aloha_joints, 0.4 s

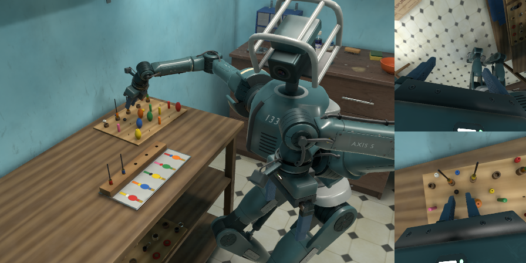R joints 114 89 -112 95 -114 75 58, 446 -602 92, 33 -37 -87, -75 -66 0, 26. L joints 25 126 1 117 133 -98 23, 270 379 281, 0 0 -100, 0 -100 0, 110. Torso joints 244. Base. Camera 611 828 822, -27 -80 -53, -94 33 -2
[0.430, 2.206, 0.018, 2.047, 2.323, -1.706, 0.394, 1.00, 1.985, 1.546, -1.950, 1.659, -1.991, 1.309, 1.010, 0.23, 0.244, 0.000, 0.000, 0.000]

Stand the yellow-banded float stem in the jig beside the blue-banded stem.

[0.430, 2.206, 0.018, 2.047, 2.322, -1.706, 0.394, 1.00, 1.943, 1.553, -1.933, 1.477, -1.956, 1.222, 0.867, 0.23, 0.244, 0.000, 0.000, 0.000]
